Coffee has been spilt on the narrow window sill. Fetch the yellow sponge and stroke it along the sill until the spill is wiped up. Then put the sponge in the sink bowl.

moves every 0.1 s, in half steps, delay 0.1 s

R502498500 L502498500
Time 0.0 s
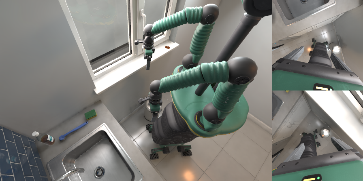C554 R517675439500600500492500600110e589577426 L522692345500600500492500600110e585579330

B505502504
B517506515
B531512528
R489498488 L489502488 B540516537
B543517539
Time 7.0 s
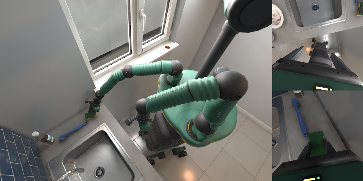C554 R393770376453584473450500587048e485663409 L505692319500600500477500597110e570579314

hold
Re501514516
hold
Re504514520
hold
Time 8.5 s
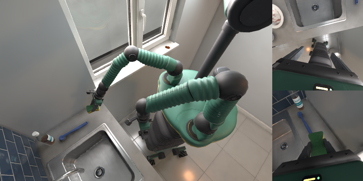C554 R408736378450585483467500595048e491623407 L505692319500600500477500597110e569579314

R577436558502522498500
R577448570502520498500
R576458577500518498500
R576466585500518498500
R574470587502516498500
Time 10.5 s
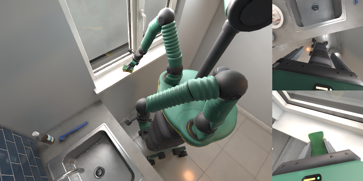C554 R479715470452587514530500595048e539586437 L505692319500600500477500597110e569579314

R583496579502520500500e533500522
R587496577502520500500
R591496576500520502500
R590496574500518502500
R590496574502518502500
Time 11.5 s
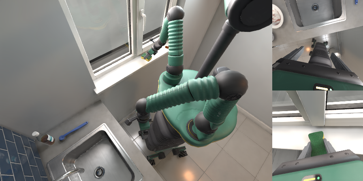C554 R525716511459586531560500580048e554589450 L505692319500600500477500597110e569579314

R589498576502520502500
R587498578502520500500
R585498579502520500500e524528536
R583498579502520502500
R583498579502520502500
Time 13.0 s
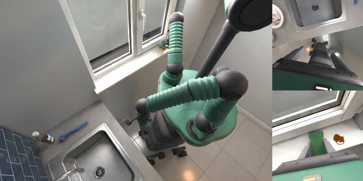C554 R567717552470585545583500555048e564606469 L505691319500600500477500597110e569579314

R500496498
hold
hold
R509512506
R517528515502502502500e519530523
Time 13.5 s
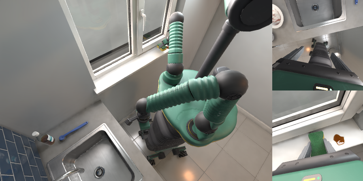C554 R567717552471584545583500555048e564605469 L505691319500600500477500597110e569579314

R522538520e524538528
R527540523e522542528
R532532526e518542527
R536520529e517542523
R543506532e518538521
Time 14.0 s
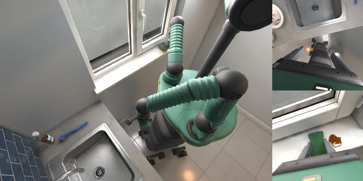C554 R573727559470584545584500555048e568615476 L505691320500600500477500597110e569579314

R548502535e520540518
R551500539
R551500539
R551500539
R550500537
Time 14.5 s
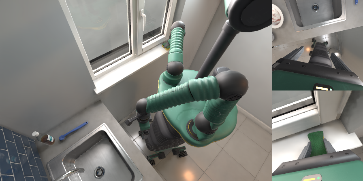C554 R585728568470584545584500555048e573625480 L505691319500600500477500597110e569579314

R543500532
R535500524
R507500503
R480500480
R456498462
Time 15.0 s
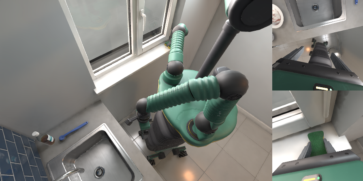C554 R591728573470584546584500555048e578634483 L505691319500600500477500597110e569579314

R441498451e472444483
R436498447e474446481
R436498445498500500500e474452481
R438496443
R439490439
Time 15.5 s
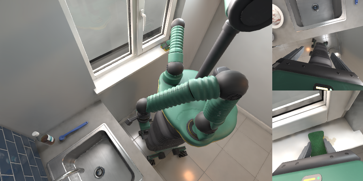C554 R577728561471584546584499554048e571620478 L505691319500600500477500597110e569579314

R440480433
R440470424
R441464420
R439464420e484442450
R439466420
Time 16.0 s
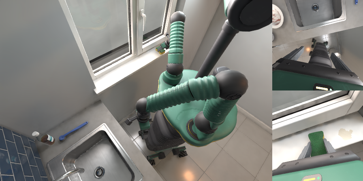C554 R561722543471584546584500554048e565604468 L505691319500600500477500597110e569579314

R444468423
R453472438
R467480456
R483488477
hold
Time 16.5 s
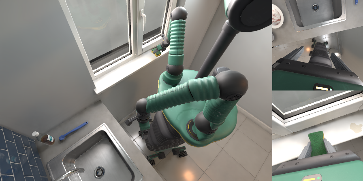C554 R549716527471584546584500554048e561592455 L505692319500600500477500597110e569579314

R500498500
R502498500
hold
hold
hold
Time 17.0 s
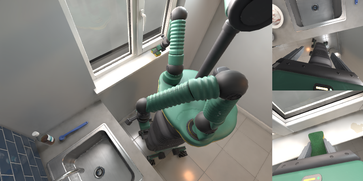C554 R549716527471584546584500554048e561592455 L505691320500600500477500597110e569579314

hold
hold
R502496498 B500501503
B501503511
B502506522
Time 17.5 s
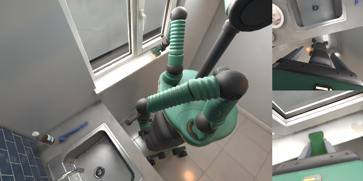C554 R547716527470584545584500555048e561592454 L505691319500600500476500597110e569579314

B502509534
B502511545
B503513555
B503515563
B503517569
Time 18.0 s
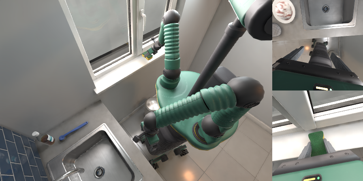C554 R521715512463584540573500568048e548592444 L514691300500600500461500592110e577579306

B504518573
R504496499 B504519575
B504519576
B504518575
B503517571
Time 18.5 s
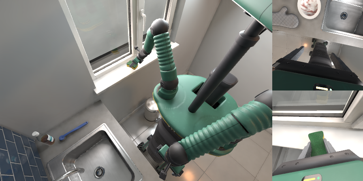C554 R484715476453584528551500586048e529592419 L537692271500600500436500577110e595579295

B503516565
B503514558
B503512549
B502510539
B502507528
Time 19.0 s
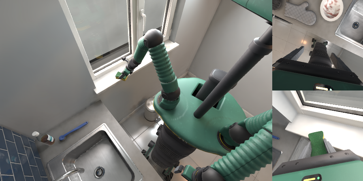C554 R463715442448584517531500595048e518592396 L560692253500600500421500561110e612579290

B501504516
hold
hold
hold
hold
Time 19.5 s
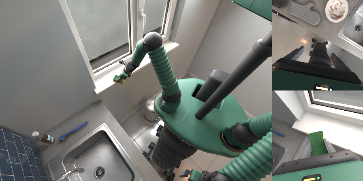C554 R459715436448584515527500596048e517592389 L564691251500600500418500558110e616579290

hold
hold
hold
hold
hold
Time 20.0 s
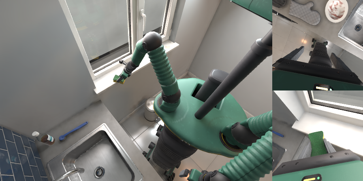C554 R459715436448584515527500596048e517592390 L564691251500600500418500558110e616579290

hold
R495504476
R488512449500498500500
R482520422500496500500
R477526407500494500500
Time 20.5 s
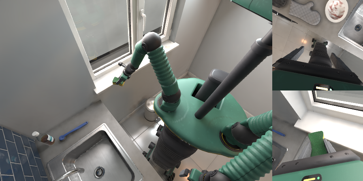C554 R457717429448584514526500596048e516592388 L564691251500600500418500558110e616579290

R476530399500494500500
R475530397500494498500
R477530396500494498500
R477530396500494500500
R477528396500492500500
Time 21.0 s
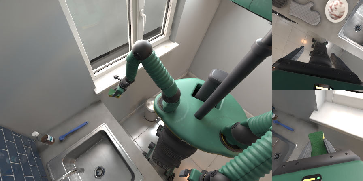C554 R450726403448585511521500598048e504594377 L564691251500600500418500558110e616579290

R477528396500492500500
R477530396500492500500
R477530396498494500500
R478530398498494502500
R478532398500492502500
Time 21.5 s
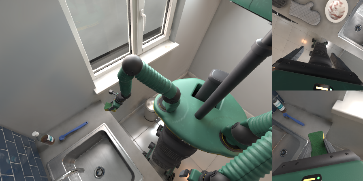C554 R443735375447585508515500599047e493600359 L564692251500600500418500558110e616579290

R476532399500492500500
R476534399500492500500
R474536401500492500500
R473538404500494500500
R469540406500494500500
